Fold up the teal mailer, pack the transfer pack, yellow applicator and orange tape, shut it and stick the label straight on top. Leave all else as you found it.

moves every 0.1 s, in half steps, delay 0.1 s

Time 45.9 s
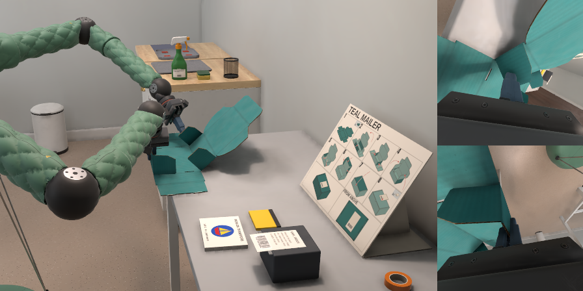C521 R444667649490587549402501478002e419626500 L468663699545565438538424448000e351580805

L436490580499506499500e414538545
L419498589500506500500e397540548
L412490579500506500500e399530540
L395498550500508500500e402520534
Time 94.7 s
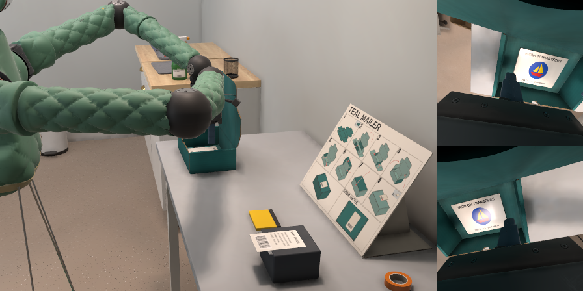C521 R495653650500600500524500403000e481587524 L484653695500600500524500403000e395559777

R498496496 L498496496
R500496494 L500498494
L500498494
hold
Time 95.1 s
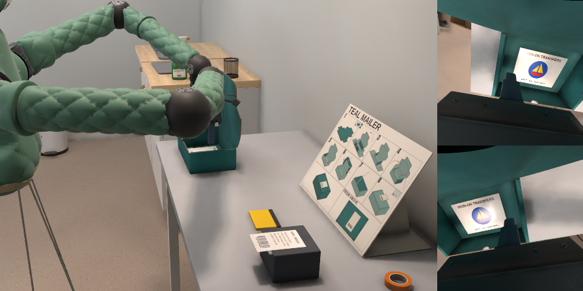C521 R495653649500600500524500403000e481586524 L484653694500600500524500403000e396559777

hold
R498478493500500500540 L499490499
R501460484500500500540 L497482500
R509456462500502500540 L496474502
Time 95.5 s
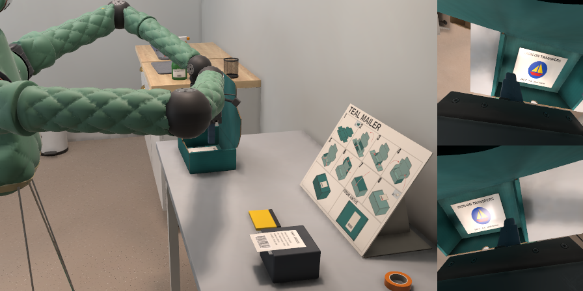C521 R495652649500600500524500403000e481586524 L484652694500600500524500403000e396559777

R514462436500504500540 L495468506500502500500
R519478416500516500540e482494431 L492468512501508499500
R524492402500532500540e478500424 L486470517503514497500
R531500389500548500528e472504416 L482474527504522496500
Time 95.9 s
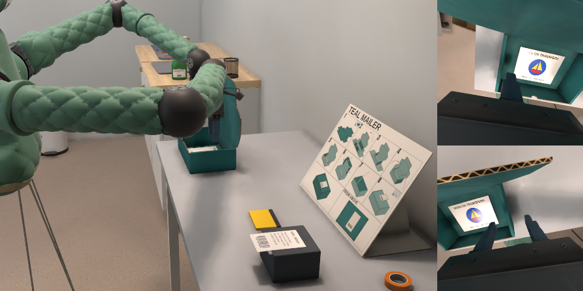C521 R498645637500600500519500402070e478582512 L483647696500600500521500402000e393557778

R532500384500560500500e466508408 L481478535504530496500
R533500389500564500500e466512419 L480482536505534494500
R535502393500568500500e467510427 L480486536505536494500
R538504401500568500500e468508437 L480492536505536494500
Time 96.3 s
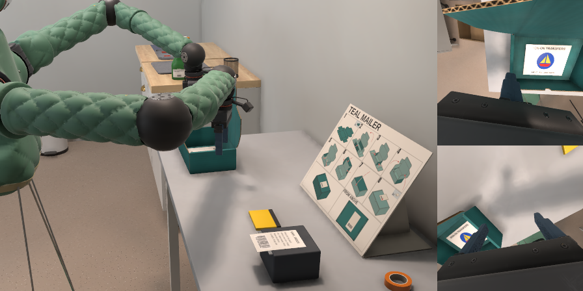C521 R505645613500600500478500403098e470582492 L480642703505600503501503400000e385556783

R544502404500568500500 L480492536505534494500
R547502407500568500500 L480492536505534494500
R548502408500566500500 L481490535504534493500
R552504401499568499500 L480490539504534493500e460508520
